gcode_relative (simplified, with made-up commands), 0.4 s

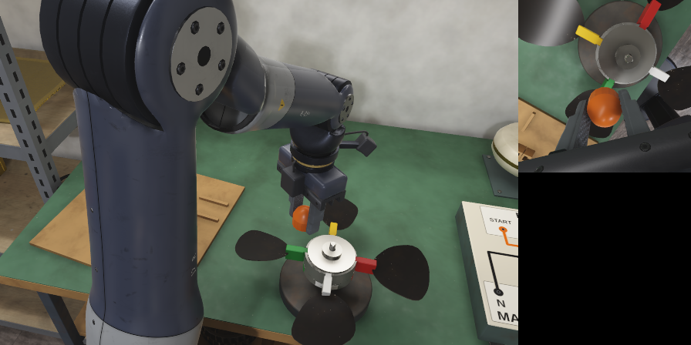R 422 -19 172, -1 1 -100, -44 -90 0, 36. Base. Camera -50 -201 692, 66 38 -65, 51 -86 2

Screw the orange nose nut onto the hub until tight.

G91 G1 X8.7 Y-46.2 Z-16.0 A0.1 B0.4 C0.4 S26.1
